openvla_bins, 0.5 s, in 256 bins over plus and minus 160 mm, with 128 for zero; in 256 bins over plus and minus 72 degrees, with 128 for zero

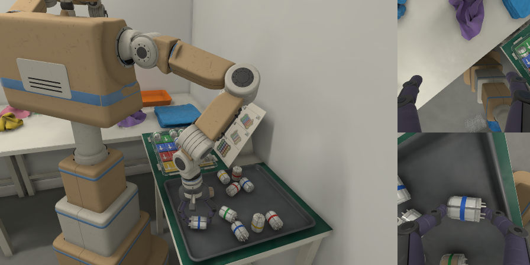R 0 280 767, 12 89 44, -99 8 11, 49, tips 0 -32 147, 0 33 147. L -500 -372 1250, -5 89 45, 94 19 -28, 126, tips 0 75 146, 0 -74 147. Base. Camera 634, 5 -89 -45

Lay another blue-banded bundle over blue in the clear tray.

129 119 123 128 128 128 64 128 134 126 128 119 125 128 128 128 128 128 128 255 128 128 128 128 128 128 128 128 128
